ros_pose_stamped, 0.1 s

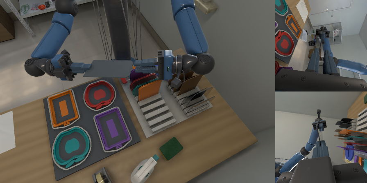R 508 -225 295, 37 92 10, 31 -3 -95, 2. L 572 -44 317, -35 -92 -15, -36 -1 93, 16. Base. Camera 901 -142 741, -47 14 -87, 29 96 0
right_pose: {position: {x: 0.5076, y: -0.2246, z: 0.2947}, orientation: {x: -0.672, y: 0.027, z: -0.251, w: 0.696}}
right_gripper: {position: 0.0015}
left_pose: {position: {x: 0.5719, y: -0.0443, z: 0.3166}, orientation: {x: 0.711, y: -0.261, z: -0.008, w: 0.653}}
left_gripper: {position: 0.0155}
base: {forward: 0.0000, left: 0.0000, turn_left: 0.000}

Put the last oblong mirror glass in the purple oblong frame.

right_pose: {position: {x: 0.5048, y: -0.2590, z: 0.2745}, orientation: {x: -0.699, y: 0.104, z: -0.252, w: 0.661}}
right_gripper: {position: 0.0003}
left_pose: {position: {x: 0.5852, y: -0.0088, z: 0.3031}, orientation: {x: 0.742, y: -0.316, z: 0.012, w: 0.592}}
base: {forward: 0.0000, left: -0.0001, turn_left: 0.000}
